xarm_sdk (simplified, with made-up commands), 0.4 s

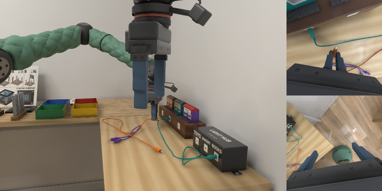R 738 49 258, 0 0 -100, 0 -100 0, 110. L 593 617 59, -1 -1 -100, 2 -100 1, 11. Base. Camera 847 -339 325, -30 94 -17, 95 31 0
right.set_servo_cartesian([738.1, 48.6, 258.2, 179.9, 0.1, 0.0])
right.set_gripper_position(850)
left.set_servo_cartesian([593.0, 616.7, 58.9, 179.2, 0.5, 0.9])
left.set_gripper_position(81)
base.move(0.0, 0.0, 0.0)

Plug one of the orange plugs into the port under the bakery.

right.set_servo_cartesian([738.3, 47.8, 258.5, 179.8, 0.1, 0.0])
left.set_servo_cartesian([550.5, 703.8, 63.9, 179.7, 0.8, 17.3])
left.set_gripper_position(0)
base.move(-0.1, 0.1, 0.0)
